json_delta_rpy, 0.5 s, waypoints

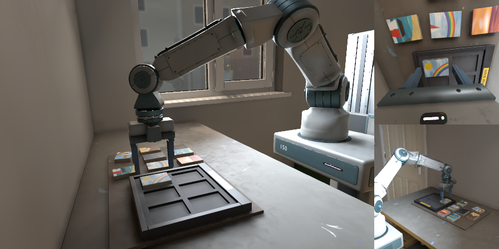R 673 26 65, 0 -1 -100, -100 -1 0, 78. Base. Camera 757 583 291, -30 -93 -21, -95 32 -5

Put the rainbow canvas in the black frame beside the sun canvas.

{"arm": {"position": {"x": -23.9, "y": -95.2, "z": -3.9}, "rotation": {"roll": 0.0, "pitch": 0.0, "yaw": -1.4}, "grip": 0.77}, "base": {"forward": -0.2, "left": 0.0, "turn_left": 0.0}}
